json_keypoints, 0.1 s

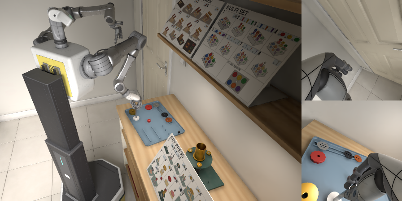R 365 -259 115, 0 0 -100, 51 -86 0, 2, tips 17 40 135, 26 57 136, 6 60 136, -11 44 65. L 661 84 488, 0 0 -100, -94 -34 0, 104, tips 9 10 133, 25 -112 135, 6 -113 135, -11 -113 131. Base. Camera -654 -960 1083, 70 40 -59, 49 -87 1
{"right": {"points": [364.8, -258.9, 234.6, 359.3, -249.5, 114.6, 370.5, -268.3, 114.6], "thumb": [16.8, 40.2, 134.6], "index": [25.6, 56.6, 135.7], "middle": [6.2, 60.0, 135.6], "ring": [-10.9, 43.5, 64.7]}, "left": {"points": [661.5, 83.7, 607.8, 603.3, 62.4, 487.8, 719.4, 105.0, 487.7], "thumb": [8.8, 9.9, 133.1], "index": [24.9, -112.5, 134.8], "middle": [6.5, -112.6, 135.3], "ring": [-11.4, -113.2, 131.3]}, "base": [0.0, 0.0, 0.000]}

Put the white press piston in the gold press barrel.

{"right": {"points": [364.1, -260.1, 240.3, 359.1, -251.4, 120.3, 369.4, -268.6, 120.3], "thumb": [16.8, 47.7, 131.6], "index": [24.8, 53.7, 133.8], "middle": [6.0, 55.0, 133.5], "ring": [-10.9, 44.5, 62.6]}, "left": {"points": [661.8, 83.1, 608.1, 603.5, 61.9, 488.1, 719.6, 104.6, 488.0]}, "base": [0.1, 0.0, 0.000]}
